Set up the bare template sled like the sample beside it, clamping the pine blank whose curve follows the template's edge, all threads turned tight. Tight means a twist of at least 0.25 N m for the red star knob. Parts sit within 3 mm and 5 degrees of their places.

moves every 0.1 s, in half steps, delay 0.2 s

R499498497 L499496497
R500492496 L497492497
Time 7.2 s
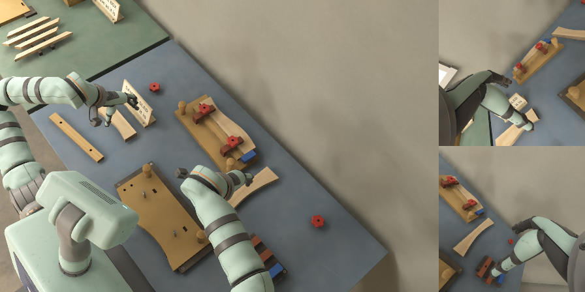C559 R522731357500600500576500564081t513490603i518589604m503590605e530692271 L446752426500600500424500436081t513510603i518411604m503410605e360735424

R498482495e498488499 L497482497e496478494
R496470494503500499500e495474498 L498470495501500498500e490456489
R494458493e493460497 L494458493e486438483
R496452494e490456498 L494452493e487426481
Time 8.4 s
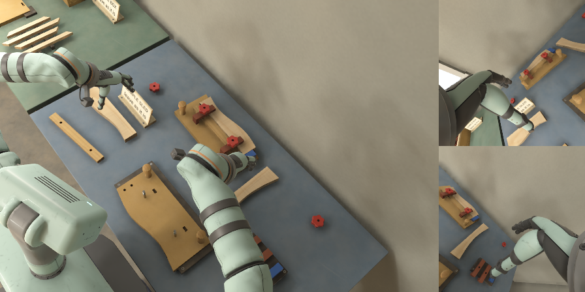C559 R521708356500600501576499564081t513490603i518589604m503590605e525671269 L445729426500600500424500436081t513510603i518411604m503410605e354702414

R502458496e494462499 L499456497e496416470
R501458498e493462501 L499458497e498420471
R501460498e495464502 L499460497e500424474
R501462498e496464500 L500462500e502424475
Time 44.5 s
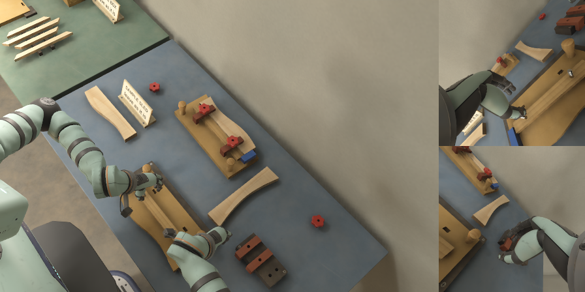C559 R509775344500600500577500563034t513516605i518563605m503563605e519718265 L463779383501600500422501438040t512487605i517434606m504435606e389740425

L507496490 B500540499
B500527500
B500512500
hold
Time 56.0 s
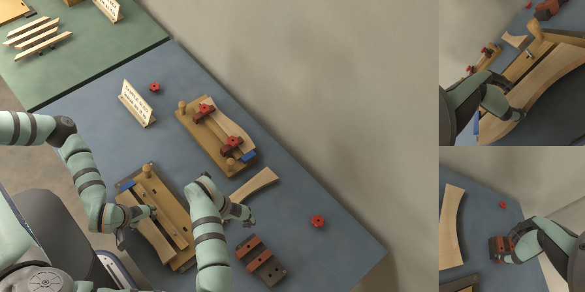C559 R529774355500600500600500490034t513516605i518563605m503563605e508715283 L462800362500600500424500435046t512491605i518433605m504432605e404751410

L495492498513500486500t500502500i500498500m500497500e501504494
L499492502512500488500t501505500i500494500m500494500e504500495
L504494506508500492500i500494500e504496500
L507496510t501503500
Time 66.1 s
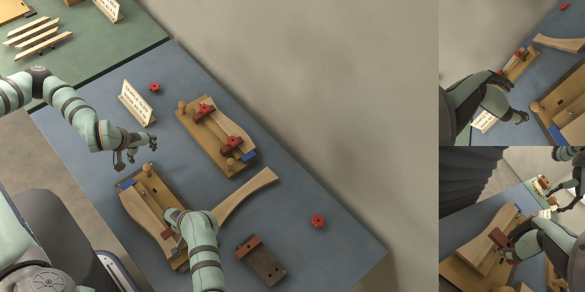C559 R486788355500600499435501576017t513524604i518553605m504553606e506717272 L461768403500600500423500437058t513496604i517425605m503425605e389733439

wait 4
R497502501503500499500
R497508501503500497500
R498510499503500497500
R498508499
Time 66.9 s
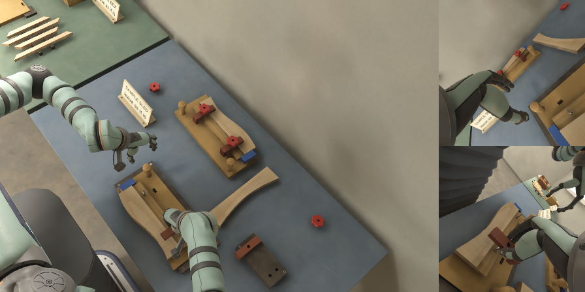C559 R486789355501600500435501576017t513524604i518553605m504553606e506717272 L461768403500600500423500437058t513496604i517425605m503425605e389733439

R498506499
R498504499
R498502499
hold
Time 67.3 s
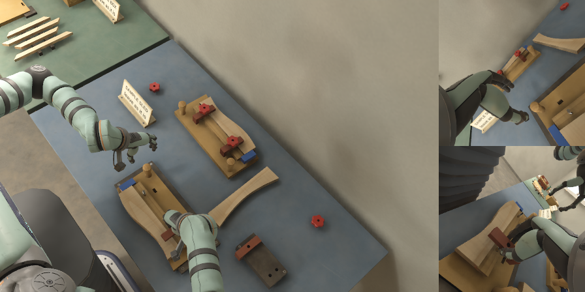C559 R486791355501600501435500576017t513524604i518553605m504553606e505719272 L461768403500600500423500437058t513496604i517425605m503425605e389733439

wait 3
R498498499
R498502499501500498500
R497506501
R497508501
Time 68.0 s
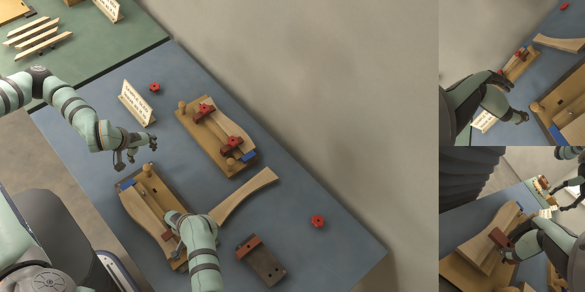C559 R486792355502600501435500576017t513524604i518553605m504553606e505719272 L461768403500600500423500437058t513496604i517425605m503425605e389733439

R498508499
R498508499
R496506498
R496506498
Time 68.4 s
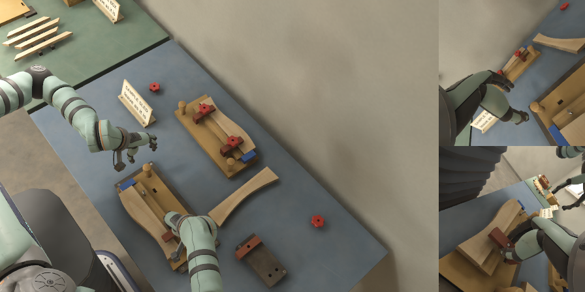C559 R486794355502600501435501576017t513524604i518553605m504553606e505721272 L461768403500600500423500437058t513496604i517425605m503425605e389733439

R497508501
R497508501
R498504499
hold
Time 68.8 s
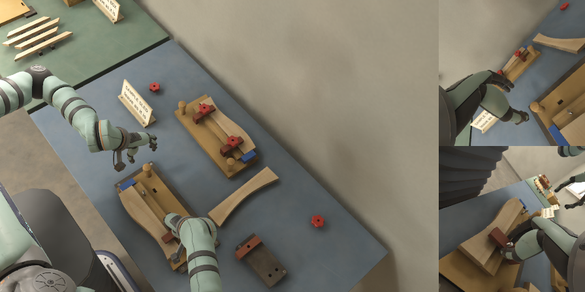C559 R486797355502600501435500576017t513524604i518553605m504553606e504723272 L461768403500600500423500437058t513496604i517425605m503425605e389733439

hold
Rt501510497i500494498m500496498 L500498526
R498496499t499500500i500499500m500499500 L501498557
Rt500499500i500501500m500501500 L501498588
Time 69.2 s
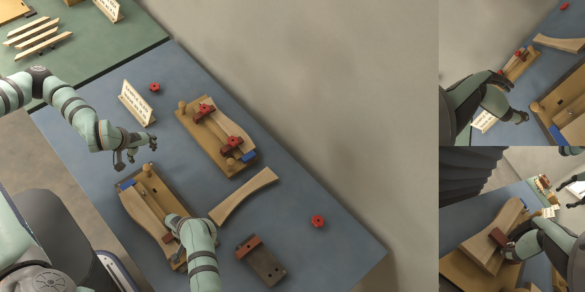C559 R486797355502600501435500576017t513524604i518553605m504553606e504723272 L461768403500600500423500437058t513496604i517425605m503425605e389733439

R497492501t500499500i500502500m500502500 L503496608
R497476501t500498500i500502500m500502500 L502496604
R498458499t500498500i500503500m500503500 L502498584
R501438498502504501500t500492500i500508500m500509500 L501498562
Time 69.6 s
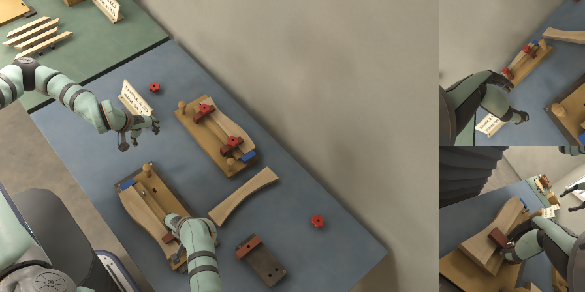C559 R486797355502600501435500576021t513522605i518555605m504555606e504723272 L462768421500600500422500437058t513496604i517425605m503425605e380730445

R506424496502514501500t500490500i500511500m500512500 L499496541
R522434494500542500500 L499496522
R541454492500570500500
R548476490499582502500 L498496499
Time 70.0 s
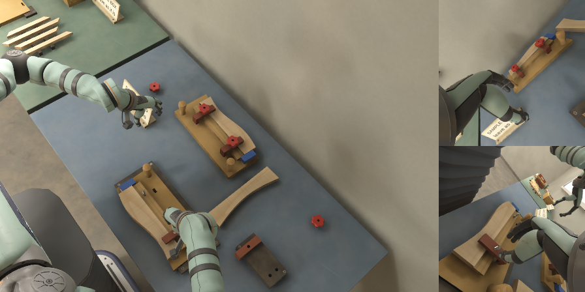C559 R487783355503600502443500582038t513514605i518564605m504565606e506712267 L463768437500600500422500437058t513496604i517425605m503425605e374727447

R548492490499584502500
R548498490500586500500
R548498490500586500500
R547498492502586501500
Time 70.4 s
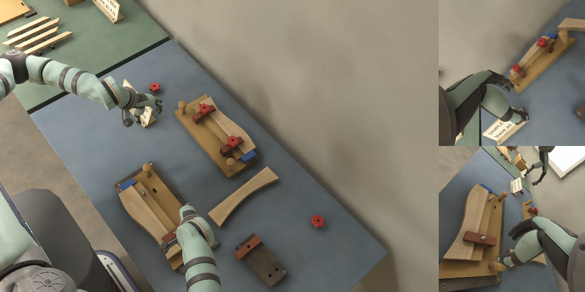C559 R498779353502600499501501600044t513511605i518567605m504568606e504710261 L463768437500600500423500437058t513496604i517425605m503425605e374727447

R550498491500586500500
R550498491501586498500
R550498491501588498500
R548498490500588500500
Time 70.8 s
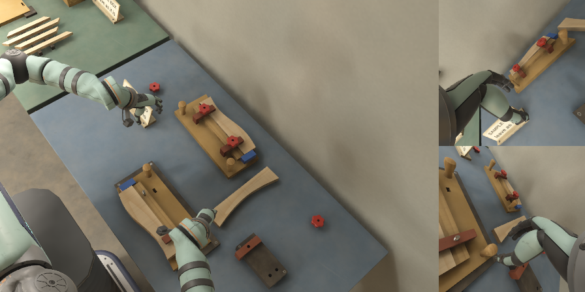C559 R509778351500600499561501579044t513511605i518567605m504568606e503717261 L463768437500600500423500437058t513496604i517425605m503425605e374727447

R548500490498586499500
R548500490498586499500e506520555
R546498490498586499500e507514560
R546498490498586499500e505514563
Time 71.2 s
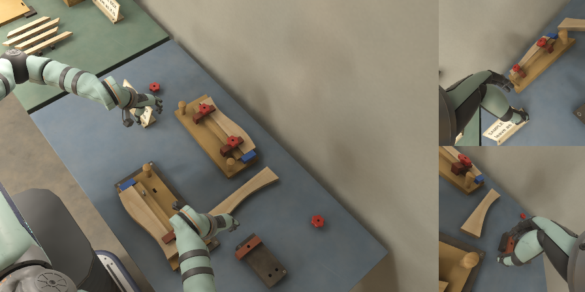C559 R519779349500600500594500533044t513511605i518567605m504568606e504722268 L463768437500600500423500437058t513496604i517425605m503425605e374727447

R543500491498580499500e505510563
R529500493498558499500
R515500496498534499500
R509498495500522500500
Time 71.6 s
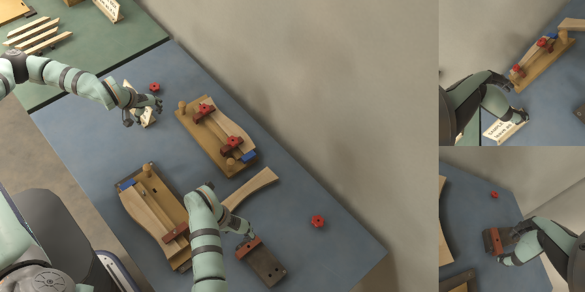C559 R531779347500600500594500465044t513511605i518567605m504568606e505724282 L463768437500600500423500437058t513496604i517425605m503425605e374727447

R509498495500520500500
R510498498500518500500
R510498498500518500500 L498498499
R508496508501518498500e490526522
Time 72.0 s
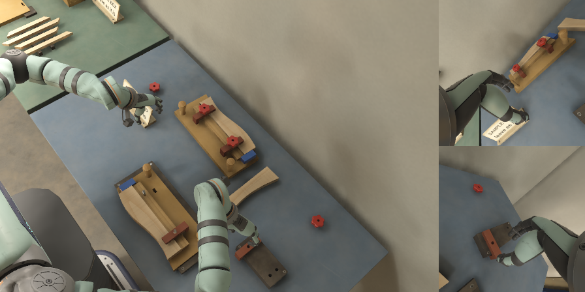C559 R533779347500600500586500450044t513511605i518567605m504568606e505724285 L463768437500600500423500437058t513496604i517425605m503425605e374727447

R506492516501516498500e452604529
R516510494500526500500e416650542
R524540476500542500500e420614552
R515554480498538499500e454552545
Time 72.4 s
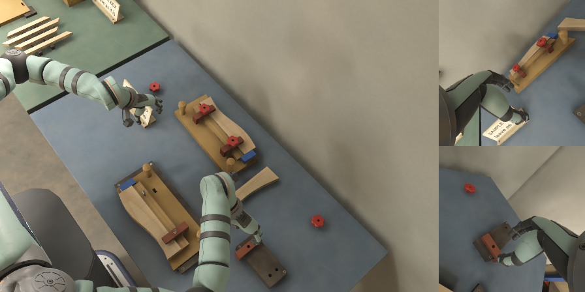C559 R536778349500600501579500439044t513511605i518567605m504568606e501733290 L463768437500600500423500437058t513496604i517425605m503425605e374727447

R506548492e484514521
R502532496499504497500e498500504
R499512497
hold
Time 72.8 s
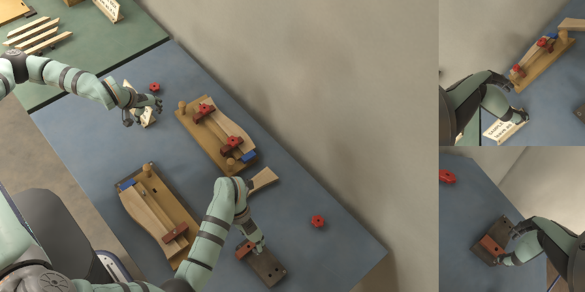C559 R540788346499600500563501422044t513511605i518567605m504568606e490749298 L463768437500600500423500437058t513496604i517425605m503425605e374727447

hold
hold
hold
hold
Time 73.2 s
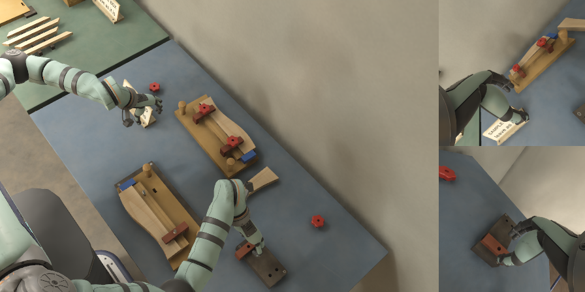C559 R540790346500600500563500422044t513511605i518567605m504568606e490748297 L463768437500600500423500437058t513496604i517425605m503425605e374727447

hold
L499496497
hold
L499498497
L499498497
hold
R498498499t500504500i500497500m500496499
R496506498t500507500i500495500m500494499
R496512498i500495500
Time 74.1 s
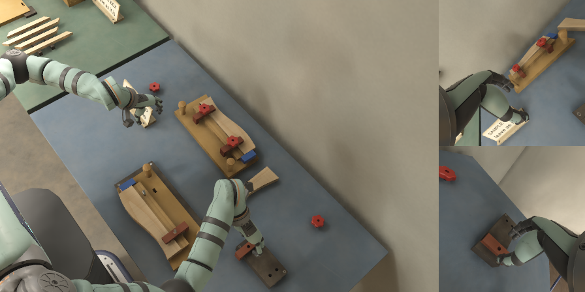C559 R540790346500600500563500422044t513511605i518567605m504568606e490748297 L463768437500600500423500437058t513496604i517425605m503425605e374727447

R499518497t500505500i500495500m500495500
R499522497t500504500i500495500m500496500
R499522497t500504500i500495500m500496500
R496520498t500504500i500495500m500495500
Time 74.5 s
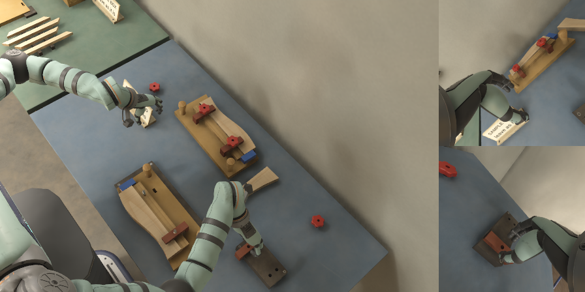C559 R540794345500600500563500422031t513518605i518561605m504562605e490749297 L463768437500600500423500437058t513496604i517425605m503425605e374727447

R496516498t500505500i500495500m500496500
R498510499t500505500i500495500m500496500
R499504497t499505500i500494500m500495500
Rt499500500i500499500
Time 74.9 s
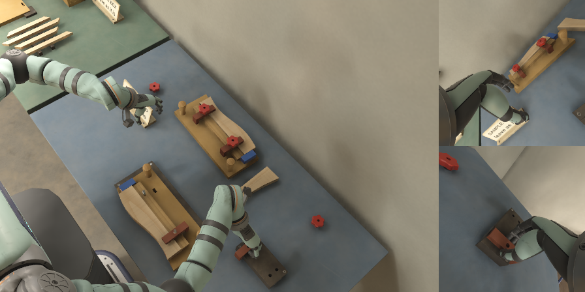C559 R540799345500600500563500422021t513522605i518555606m504556605e490749298 L463768437500600500423500437058t513496604i517425605m503425605e374727447

Rt500506499i500496499m500499500
Rt501514496i499492497m500498499
Rt502521493i499488496m500496498
Rt502521493i499488496
Rt502521493i499486496m500494498
hold
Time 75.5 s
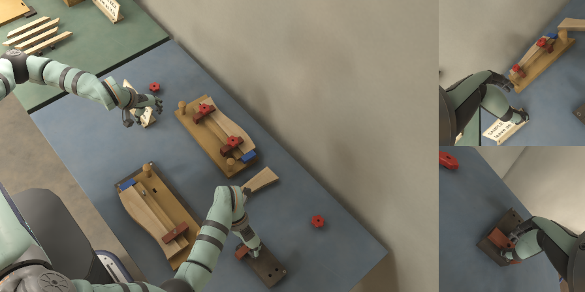C559 R540799345500600500563500422017t513524605i518553605m504555605e490749298 L463768437500600500423500437058t513496604i517425605m503425605e374727447

Rt502520493i500486495
hold
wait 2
R498480499
R498458499
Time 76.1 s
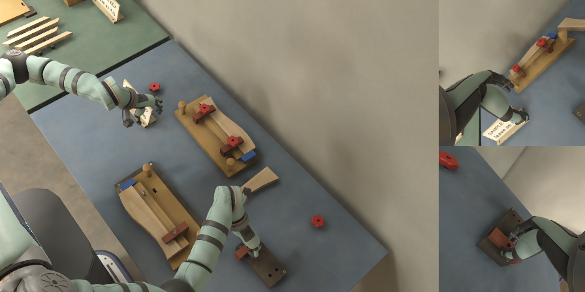C559 R540799345500600500563500422017t513524605i518553606m504554605e490749298 L463768437500600500423500437058t513496604i517425605m503425605e374727447

R498436499
R493420501500496500500e487512514
R479402513500478500500e454538535
R463396519500460500500e423556556
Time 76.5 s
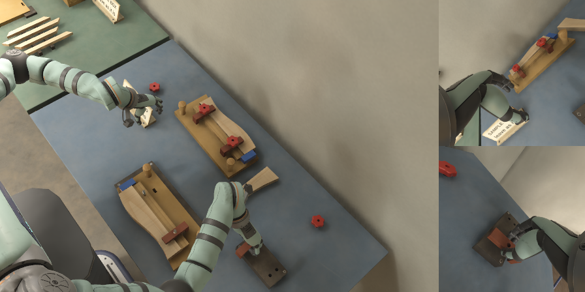C559 R540791345500600500563500422017t513524605i518553606m504554605e490749297 L463768437500600500423500437058t513496604i517425605m503425605e374727447

R445430522498444499500e433550528
R431468529496428498500e468532477
R428486534498418499500
R428496534500416500500
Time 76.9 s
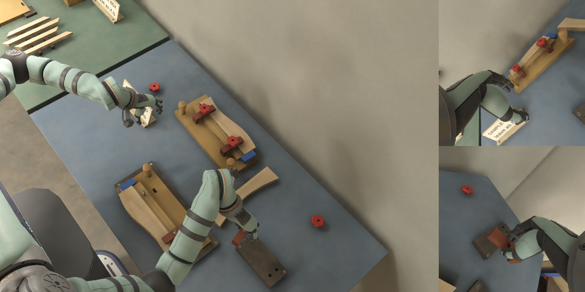C559 R531772350500600501586500449017t513524605i518553606m504554605e476761302 L463768437500600500423500437058t513496604i517425605m503425605e374727447

R426500535500416500500
R425500537499416502500
R425498537499416502500e538470449
R425498537501416503500e534468458
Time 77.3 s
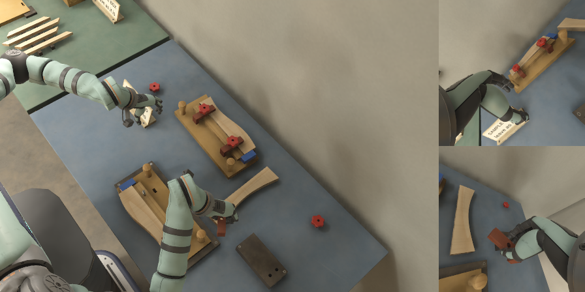C559 R515772358501600500600499510017t513524605i518553606m504554605e482758287 L463768437500600500423500437058t513496604i517425605m503425605e374727447

R425498537500416504500
R425496537501416503500
R425498537501416503500t504520493m500493497
R425498537501416503500
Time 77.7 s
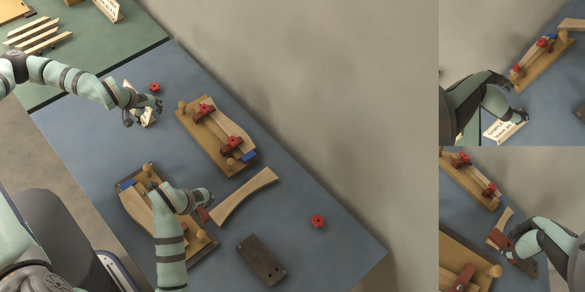C559 R499772367501600499575500567017t513524605i518553606m504554605e487753281 L463768437500600500423500437058t513496604i517425605m503425605e374727447

R426498535501416503500
R425498537501416503500
R425496537502416501500
R425498537502416501500e507492549
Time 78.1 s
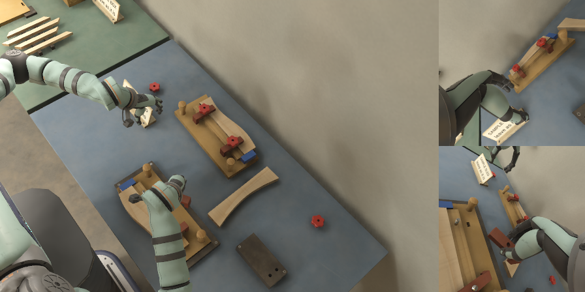C559 R484772374501600499528501596017t514524605i518553606m504554605e490750282 L463768437500600500423500437058t513496604i517425605m503425605e374727447

R425506537499416502500e498496558
R429516537499420502500e492498564
R447540527502442501500
R468562514502466501500
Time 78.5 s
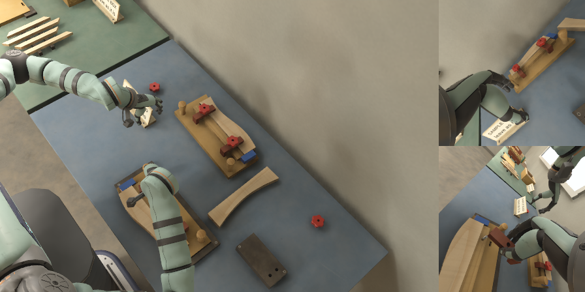C559 R468773382501600499466501594017t514524605i518553606m504554605e491748292 L463768437500600500423500437058t513496604i517425605m503425605e374727447

R485558504502484501500t501520493m500494498
R496542498
R499524497500500500500
R499512497
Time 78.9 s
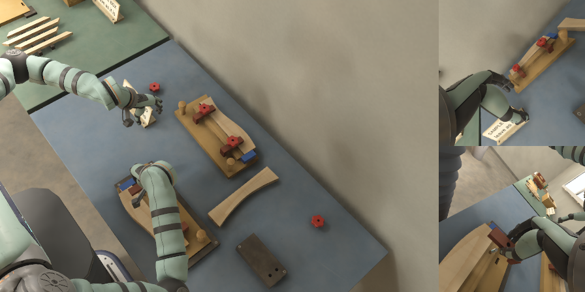C559 R460784386501600500439500579017t514524605i518553606m504554605e487752298 L463768437500600500423500437058t513496604i517425605m503425605e374727447

hold
R498500499
hold
hold
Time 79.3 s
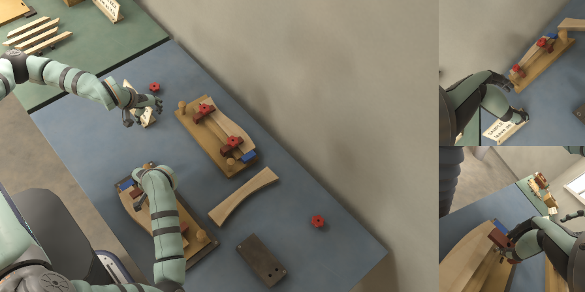C559 R460788386500600500439500579017t513524605i518553606m504554605e485754298 L463768437500600500423500437058t513496604i517425605m503425605e374727447

hold
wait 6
R502498496
hold
hold
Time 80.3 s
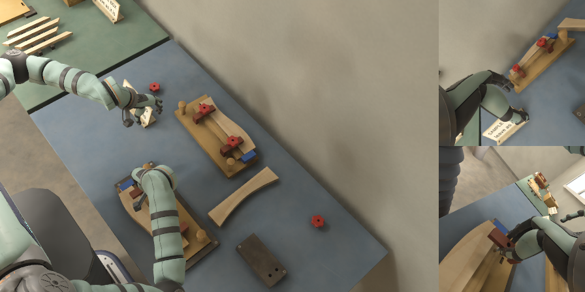C559 R461789386501600500439501579017t513524605i518553606m504554605e485754298 L463768437500600500423500437058t513496604i517425605m503425605e374727447

hold
R499502497
R499508497502498501500
R501510498
R501508498
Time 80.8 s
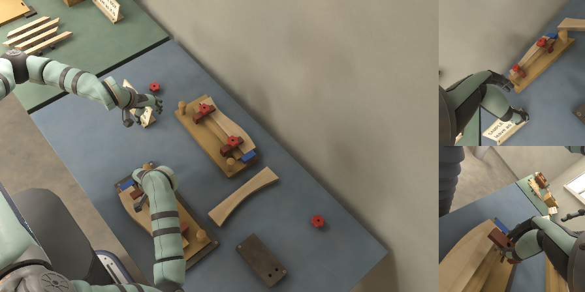C559 R461790386500600500438500579017t513524605i518553606m504554605e485754297 L463768437500600500423500437058t513496604i517425605m503425605e374727447

R499506497
R499506497
hold
hold
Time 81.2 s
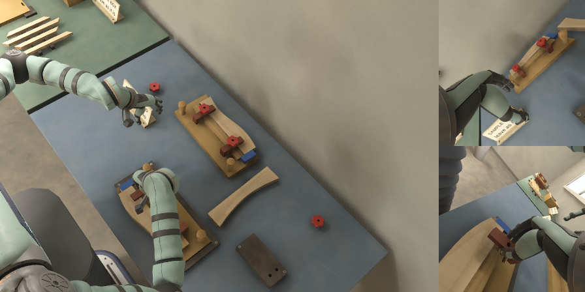C559 R461792386500600500438500578017t513524605i518553606m504554605e484755297 L463768437500600500423500437058t513496604i517425605m503425605e374727447

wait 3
R499498497
R499502497
R499506497
R499508497
R499508497502500501500
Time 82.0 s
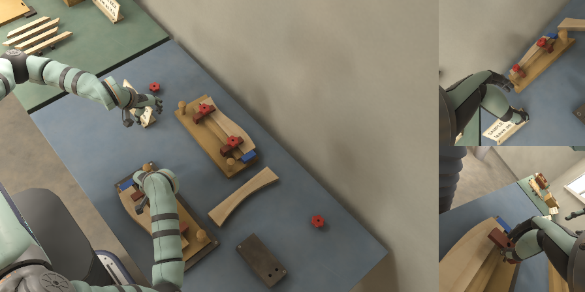C559 R461793386500600500438500578017t513524605i519553606m504554605e484755297 L463768437500600500423500437058t513496604i517425605m503425605e374727447

R499508497
R498508499
R498508499
R499506497
